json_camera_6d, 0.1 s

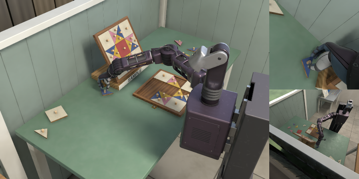R -168 -11 1553, 0 78 62, -82 -36 45, 23, tips 13 21 105, 20 57 106, 6 57 105, -8 34 55, -18 33 50. Base. Camera 1011, 1 -78 -63
{"arm": {"position": [-0.168, -0.011, 1.553], "rotation": [-0.578, 0.506, -0.640, -0.816, -0.363, 0.450], "gripper": 0.023, "thumb": [0.013, 0.021, 0.105], "index": [0.020, 0.057, 0.106], "middle": [0.006, 0.057, 0.105], "ring": [-0.008, 0.034, 0.055], "little": [-0.018, 0.033, 0.050]}, "base": [0.000, 0.000, 0.000]}

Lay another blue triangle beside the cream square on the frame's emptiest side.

{"arm": {"position": [-0.167, -0.010, 1.554], "rotation": [-0.580, 0.506, -0.638, -0.814, -0.367, 0.450], "gripper": 0.023, "thumb": [0.013, 0.021, 0.105], "index": [0.020, 0.057, 0.106], "middle": [0.006, 0.057, 0.105], "ring": [-0.008, 0.034, 0.055], "little": [-0.017, 0.033, 0.050]}, "base": [0.000, 0.000, 0.000]}
